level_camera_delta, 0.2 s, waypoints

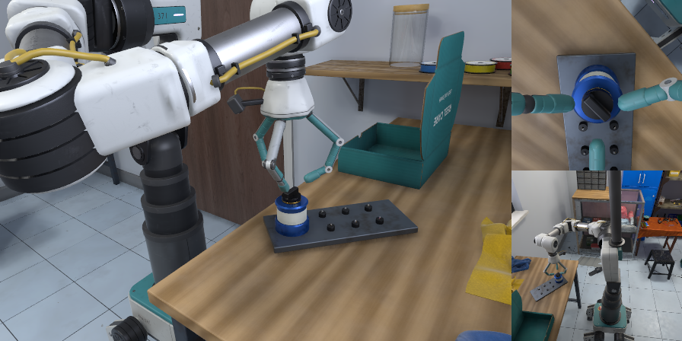R 44 298 578, 2 100 0, 39 -1 92, 45, tips 0 -29 167, 25 14 167, -25 15 167. Camera 379, -2 39 92, 100 6 0

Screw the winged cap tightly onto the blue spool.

R494461502496493488501t500500500i500500500m500500500
